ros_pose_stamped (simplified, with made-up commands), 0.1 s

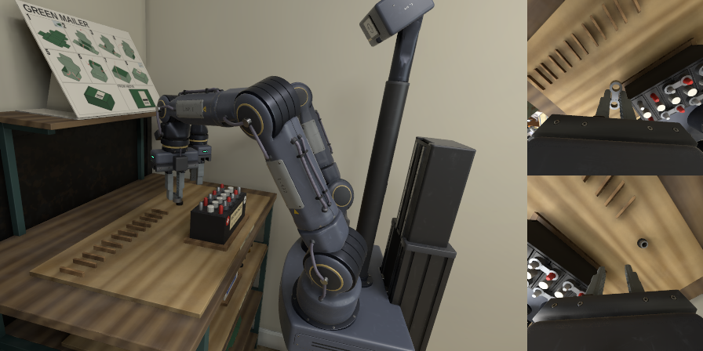R 513 -122 128, -1 1 -100, 76 -65 -1, 35. L 486 83 148, 0 0 -100, -66 -75 0, 15. Base. Camera 131 786 449, 16 -94 -29, -98 -20 10
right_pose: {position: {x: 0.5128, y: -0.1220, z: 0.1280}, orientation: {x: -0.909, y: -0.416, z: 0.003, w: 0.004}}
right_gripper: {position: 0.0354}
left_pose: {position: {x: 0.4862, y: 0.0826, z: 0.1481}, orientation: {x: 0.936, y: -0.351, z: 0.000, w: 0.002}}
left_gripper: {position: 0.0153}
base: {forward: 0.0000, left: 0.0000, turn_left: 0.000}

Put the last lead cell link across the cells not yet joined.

right_pose: {position: {x: 0.5624, y: -0.1432, z: 0.0927}, orientation: {x: -0.953, y: -0.302, z: 0.002, w: 0.002}}
left_pose: {position: {x: 0.4691, y: 0.0777, z: 0.1688}, orientation: {x: 0.856, y: -0.517, z: -0.001, w: 0.002}}
left_gripper: {position: 0.0081}
base: {forward: 0.0001, left: 0.0000, turn_left: 0.000}
